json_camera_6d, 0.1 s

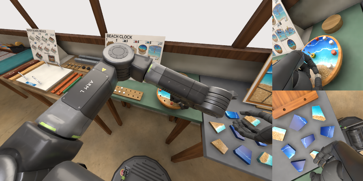R 405 104 344, -2 -19 98, 9 98 19, 20, tips 15 30 125, 21 65 125, 4 65 125, -13 65 121, -27 67 109. L 223 71 481, 6 62 78, 19 76 -62, 1, tips 17 -35 106, 18 -58 108, 7 -45 64, -10 -42 57, -21 -41 52. Base. Camera 1254, -7 -66 -75
{"right": {"position": [0.405, 0.104, 0.344], "rotation": [0.995, -0.095, -0.003, 0.093, 0.977, 0.191], "gripper": 0.020, "thumb": [0.015, 0.030, 0.125], "index": [0.021, 0.065, 0.125], "middle": [0.004, 0.065, 0.125], "ring": [-0.013, 0.065, 0.121], "little": [-0.027, 0.067, 0.109]}, "left": {"position": [0.223, 0.071, 0.481], "rotation": [0.980, -0.184, 0.076, 0.191, 0.763, -0.618], "gripper": 0.001, "thumb": [0.017, -0.035, 0.106], "index": [0.018, -0.058, 0.108], "middle": [0.007, -0.045, 0.064], "ring": [-0.010, -0.042, 0.057], "little": [-0.021, -0.041, 0.052]}, "base": [0.000, 0.000, 0.000]}

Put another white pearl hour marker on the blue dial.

{"right": {"position": [0.404, 0.104, 0.344], "rotation": [0.995, -0.095, -0.003, 0.094, 0.977, 0.190], "gripper": 0.021, "thumb": [0.015, 0.029, 0.125], "index": [0.021, 0.065, 0.125], "middle": [0.005, 0.065, 0.125], "ring": [-0.013, 0.065, 0.121], "little": [-0.027, 0.067, 0.109]}, "left": {"position": [0.223, 0.075, 0.486], "rotation": [0.980, -0.183, 0.078, 0.192, 0.762, -0.618], "gripper": 0.000, "thumb": [0.020, -0.053, 0.096], "index": [0.023, -0.040, 0.096], "middle": [0.007, -0.045, 0.063], "ring": [-0.010, -0.043, 0.056], "little": [-0.021, -0.041, 0.052]}, "base": [0.000, 0.000, 0.000]}
